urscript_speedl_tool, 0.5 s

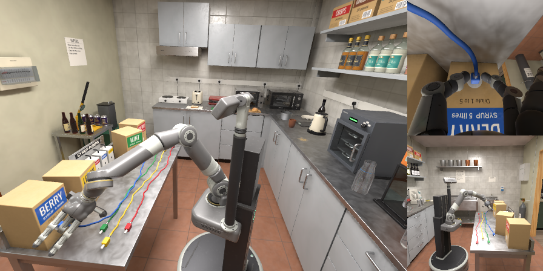R -539 663 605, -60 80 0, -4 -4 -100, 24, tips 0 -23 174, 30 127 155, 0 24 178, -30 126 156. Base. Camera 736, 2 37 93, 100 -4 0

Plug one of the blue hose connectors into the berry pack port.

speedl(in_tool([0.014, 0.001, -0.008, 0.00, 0.00, 0.00]), a=5)
rq_move(208)
set_thumb([0.000, -0.006, 0.002])
set_index([0.000, -0.005, 0.005])
set_middle([0.000, 0.003, 0.000])
set_ring([0.000, -0.003, 0.002])
set_base([0.000, 0.000, 0.000])
